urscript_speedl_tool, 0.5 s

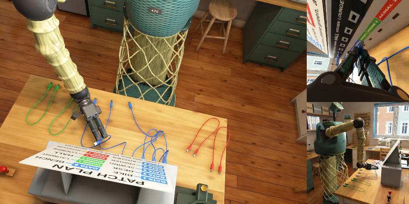R -114 1026 396, 50 29 -82, -20 95 22, 11. Base. Camera 1146, 10 86 49, 99 -12 0

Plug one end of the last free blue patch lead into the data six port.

speedl(in_tool([-0.040, 0.066, 0.086, 0.48, -0.99, -0.08]), a=5)
rq_move(243)
set_base([0.000, 0.000, 0.000])
